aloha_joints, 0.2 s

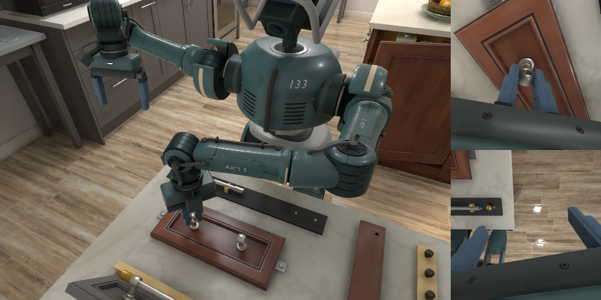R joints 152 73 -116 117 -62 106 -149, 335 -326 238, 13 4 -99, 24 -97 -1, 110. L joints 97 3 -93 79 97 -89 -52, 449 -64 51, 0 0 -100, -78 62 0, 19. Torso joints 252. Base. Camera 785 215 627, -67 -37 -65, -47 88 -2
[1.685, 0.046, -1.617, 1.381, 1.692, -1.550, -0.910, 0.18, 2.659, 1.273, -2.018, 2.042, -1.084, 1.846, -2.594, 1.00, 0.252, 0.000, 0.000, 0.000]

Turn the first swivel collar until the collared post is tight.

[1.659, 0.046, -1.600, 1.380, 1.665, -1.561, -1.432, 0.08, 2.654, 1.280, -2.022, 2.052, -1.092, 1.839, -2.593, 1.00, 0.257, 0.000, 0.000, 0.000]
